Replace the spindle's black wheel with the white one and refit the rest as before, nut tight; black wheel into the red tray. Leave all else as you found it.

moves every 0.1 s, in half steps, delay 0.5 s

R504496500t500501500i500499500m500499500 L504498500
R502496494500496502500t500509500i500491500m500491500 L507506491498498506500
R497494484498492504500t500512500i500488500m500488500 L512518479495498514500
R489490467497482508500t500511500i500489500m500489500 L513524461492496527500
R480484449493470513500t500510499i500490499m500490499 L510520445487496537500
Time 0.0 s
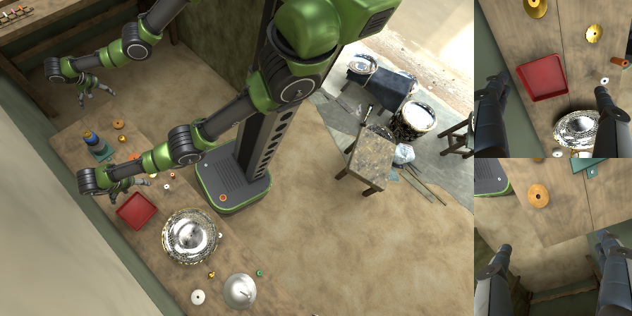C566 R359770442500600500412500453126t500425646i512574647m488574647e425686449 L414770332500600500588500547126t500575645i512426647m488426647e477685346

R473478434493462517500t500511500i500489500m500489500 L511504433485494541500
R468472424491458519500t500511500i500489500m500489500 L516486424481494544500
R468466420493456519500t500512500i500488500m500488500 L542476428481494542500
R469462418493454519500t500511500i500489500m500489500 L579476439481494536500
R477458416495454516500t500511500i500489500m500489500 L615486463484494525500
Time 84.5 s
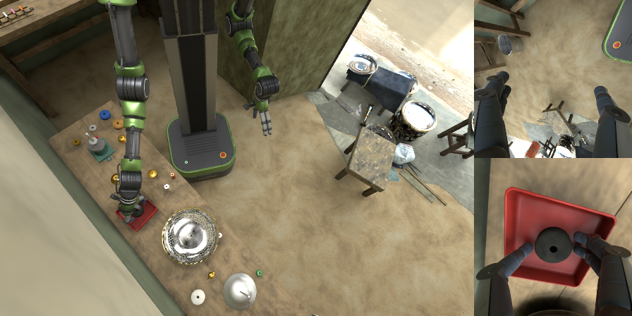C566 R414800320500600500532500595062t500460645i512539647m488539647e422704412 L551766418515590459469543585126t500575645i512426647m488426647e518705506

R465454541500530500500
R456468551500538500500
R450476559500544500500
R449480562500546500500
R447482562500548500500
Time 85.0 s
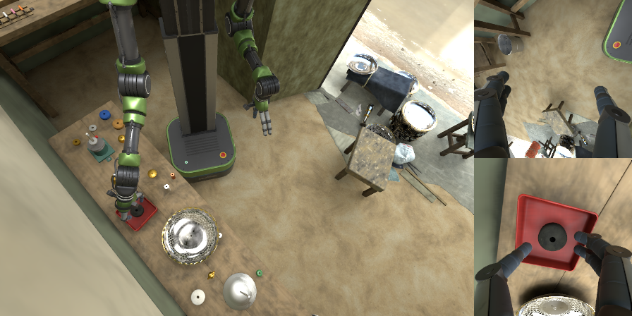C566 R413790321500600500535500594066t500458645i512541647m488540647e422706418 L551766418515590459469543585126t500575645i512426647m488426647e518705506

R447482562500548500500
R447480562501548502500
R447480562501548502500
R447480562501548502500
R447482562500548500500
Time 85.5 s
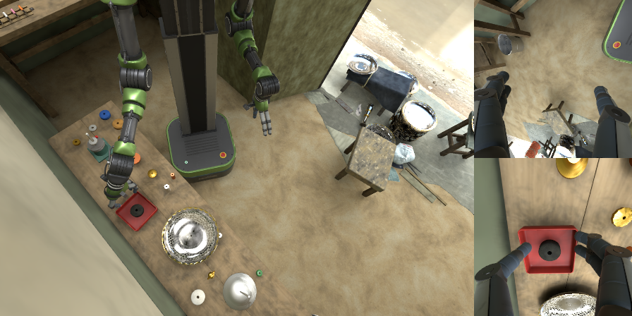C566 R405784330500600500556500583066t500458645i512541647m488541647e421709429 L551766418515590459469543585126t500575645i512426647m488426647e518706506

R447482562500548500500
R447482562500548500500
R447482562503546501500
R451482561503544501500
R458484550501536502500
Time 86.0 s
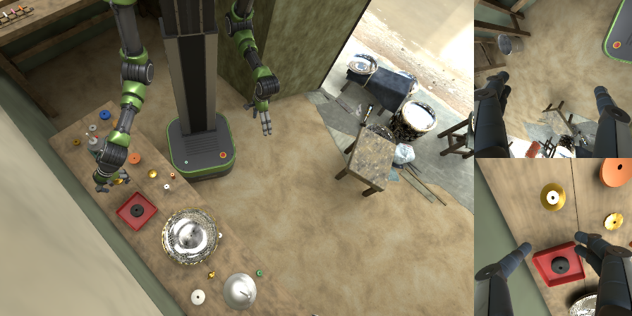C566 R393780343500600500583500556066t500458645i512541647m488541647e421710437 L551766417515590459469543585126t500575645i512426647m488426647e518706506

R470488537500528500500
R482492523500516500500
hold
hold
hold
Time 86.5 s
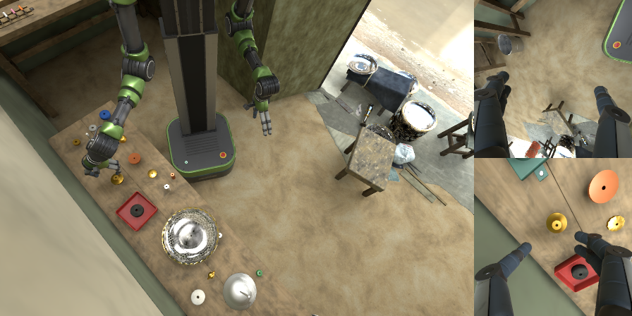C566 R383776356500600500596500527066t500458645i512541647m488541647e421711443 L551766418515590459469543585126t500575645i512426647m488426647e518706506

hold
B501501500
B505504500
B512508500
B518512500
B524516500
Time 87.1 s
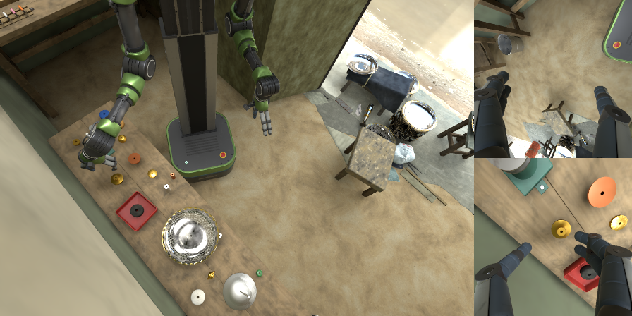C566 R380775359500600500599500517066t500458645i512541647m488541647e421711445 L551766418515590459469543585126t500575645i512426647m488426647e518706506

B530521500
B536525500
B541528500
B545531501
B549534501
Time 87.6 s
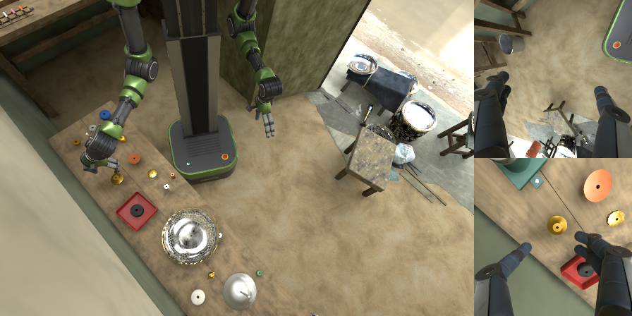C566 R384775356500600500599500517066t500458645i512541647m488541647e425711441 L555766414515590459470544585126t500575645i512426647m488426647e522706503

B552536500
B556538500
B559540500
B561542501
B562543500
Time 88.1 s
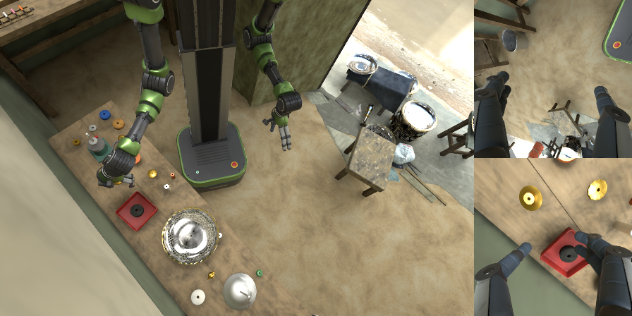C566 R403775339500600500598500517066t500458645i512541647m488541647e442711426 L574766398515590459469543585126t500575645i512426647m488426647e539706488

B563543500
B563543500
B563543501
B561542501
B560541500
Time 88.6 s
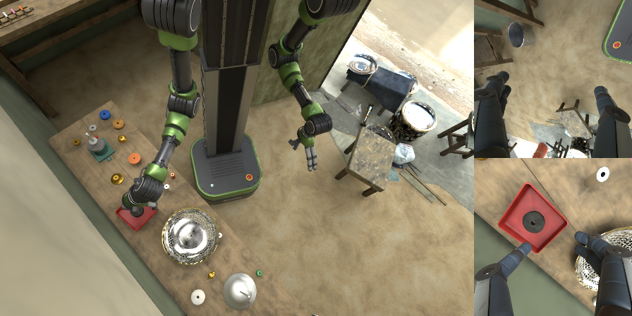C566 R430775315500600500598500518066t500458645i512541647m488541647e468711403 L601766374515590459469543585126t500575645i512426647m488426647e566706465

B557539500
B555538500
B551535500
B547532500
B542529500
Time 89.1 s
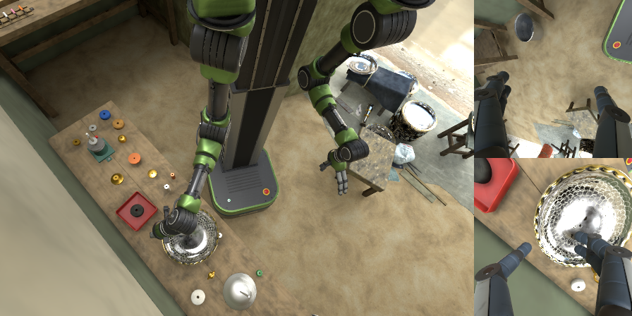C566 R460775289500600500598500518066t500458645i512541647m488541647e498711377 L630766348515590459469543585126t500575645i512426647m488426647e595706439

R497500503 B537526501
B532522500
B526518500
B520514500
B514510500
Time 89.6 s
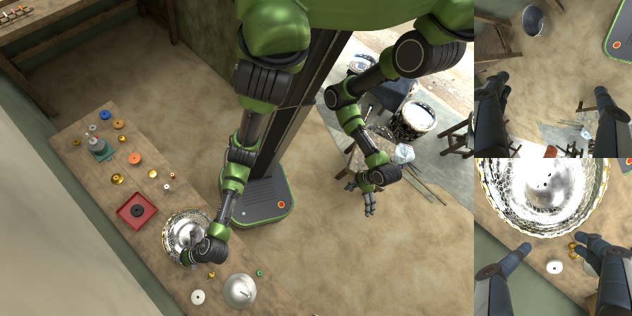C566 R484775268500600500598500518066t500458645i512541647m488541647e523711355 L655767327515590459469543585126t500575645i512426647m488426647e620705417

B508505500
hold
hold
hold
hold
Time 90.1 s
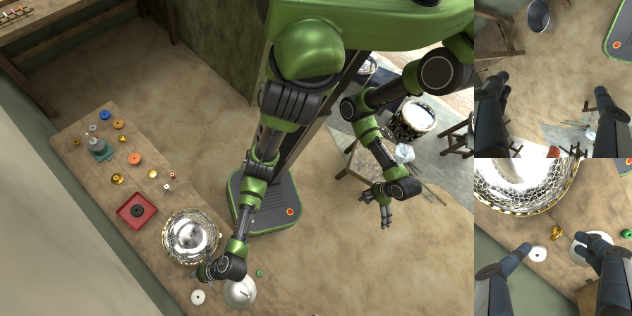C566 R497775257500600500598500518066t500458645i512541647m488541647e537711343 L668767316515590459469543585126t500575645i512426647m488426647e634705405

hold
hold
hold
hold
hold
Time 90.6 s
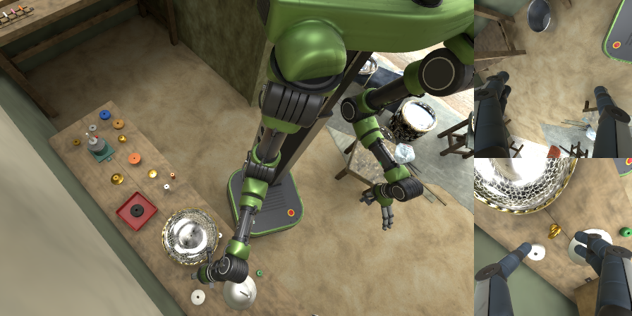C566 R498775256500600500598500518066t500458645i512541647m488541647e539711341 L668766315515590459469543585126t500575645i512426647m488426647e636705404

R492504490
R487514475
R473528446
R464540423
R456546407
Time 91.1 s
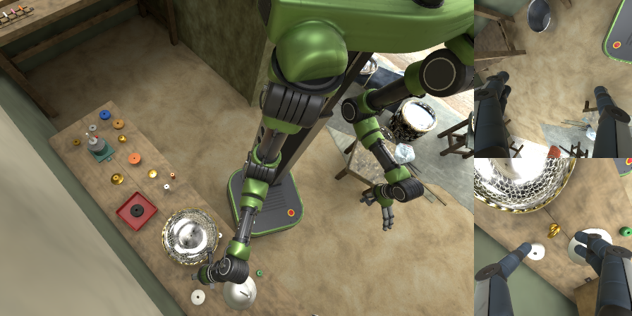C566 R498775256500600500598500518066t500458645i512541647m488541647e539711341 L669766315515590459469543585126t500575645i512426647m488426647e636706403

R455548403
R461540420
R472528442
R484514470
R494504487
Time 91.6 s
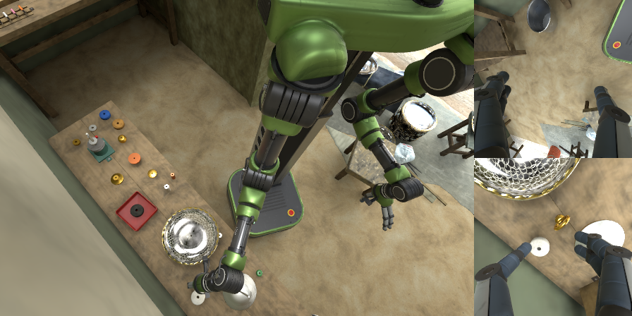C566 R494780247500600501598500518066t500458645i512541647m488541647e536710333 L669766315515590459469543585126t500575645i512426647m488426647e636706403

hold
hold
hold
hold
hold
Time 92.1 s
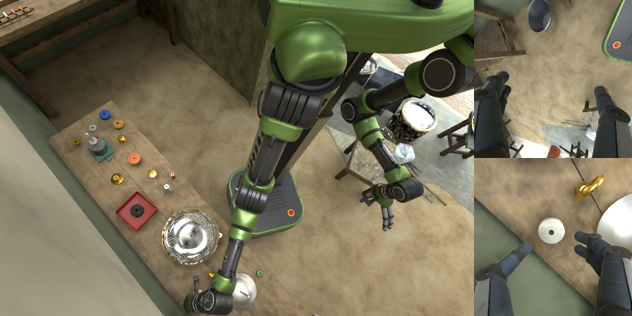C566 R487787233500600501598500518066t500458645i512541647m488541647e530705314 L668766315515590459469543585126t500575645i512426647m488426647e636705403

hold
R503498501
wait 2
R498516507
R497534509
R496558512498500501500
R497568511
R499562509
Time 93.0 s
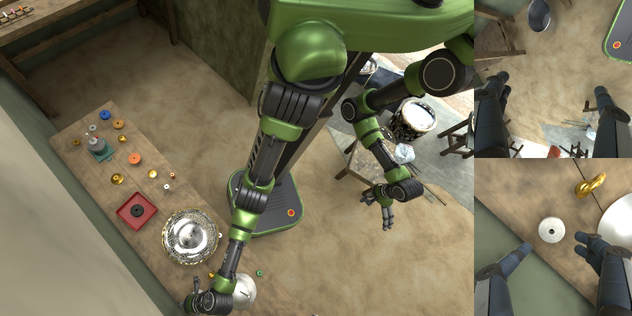C566 R487787233500600500598500518066t500458645i512541647m488541647e530705314 L669766315515590459469543585126t500575645i512426647m488426647e636706403

R500544506
hold
R501508504
hold
Rt500504500i500496500m500496500
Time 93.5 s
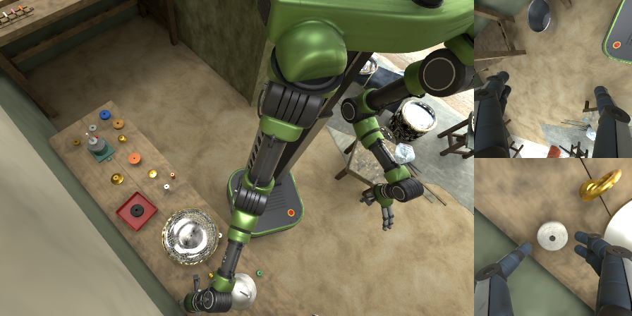C566 R486795234500600500598500518066t500458645i512541647m488541647e529704312 L669766315515590459469543585126t500575645i512426647m488426647e636706403

Rt500505500i500495500m500495500
Rt500505500m500495500
Rt500505500i500495500m500495500
Rt500505500i500495500m500495500
Rt500505500i500495500m500495500
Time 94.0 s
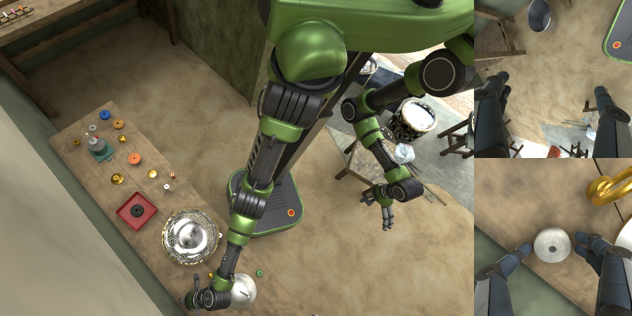C566 R486801234500600500598500518066t500458645i512541647m488541647e528703309 L669766315515590459469543585126t500575645i512426647m488426647e636706403

Rt500505500i500495500m500495500
Rt500501500i500499500m500499500
Rt500505499i500496499m500496499
Rt500509498i500493498m500494498
Rt500510498m500493499
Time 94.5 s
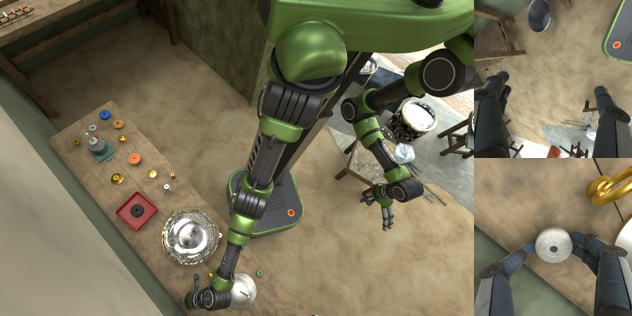C566 R486801234500600500598500518052t500465645i512534647m488534647e528703309 L669766315515590459469543585126t500575645i512426647m488426647e636706403

R501500502t500511498i500492499m500492499
hold
Ri500492499m500492499
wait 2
R498486501
R501472502
R501446502500498500500
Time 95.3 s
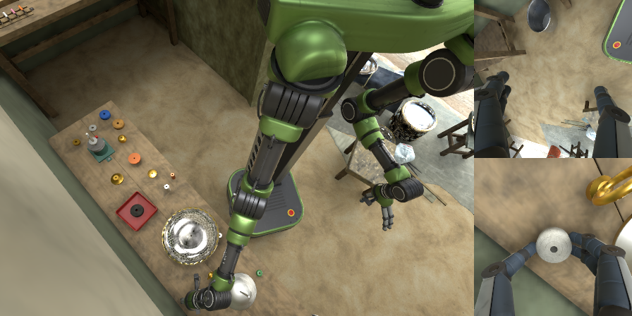C566 R486801234500600500598500518046t500468645i512531647m488532646e528703309 L669766315515590459469543585126t500575645i512426647m488426647e636706403

R506428506
R521418518500488500500
R541418535500478500500
R563424555500466500500
R579428566499458498500
R585432573499454498500
R590432575500452500500
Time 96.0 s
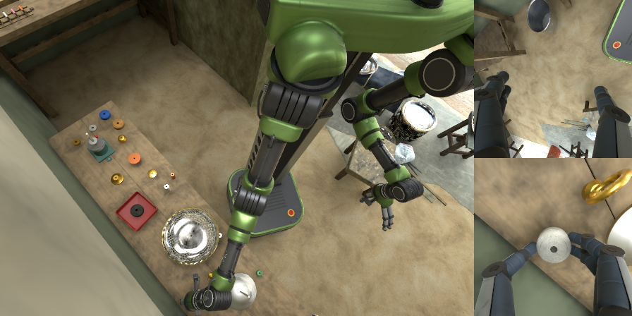C566 R486794234500600500598500518045t500469645i512531647m488531646e529705313 L668766315515590459469543585126t500575645i512426647m488426647e636706403

R590434575500452500500
R590434575502452499500
R589434576502452499500
R588434574501452497500
R589434576499452498500
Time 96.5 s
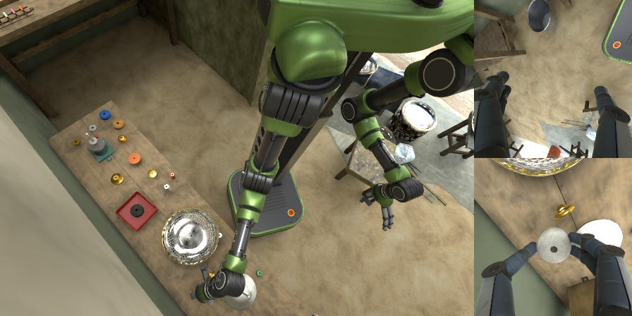C566 R498779244500600499592500539045t500469645i512531647m488531646e537710334 L669766315515590459469543585126t500575645i512426647m488426647e636706403

R589434571499452498500
R592440562500452500500
R595448546502452499500
R602462521501452497500
R606474496501452497500
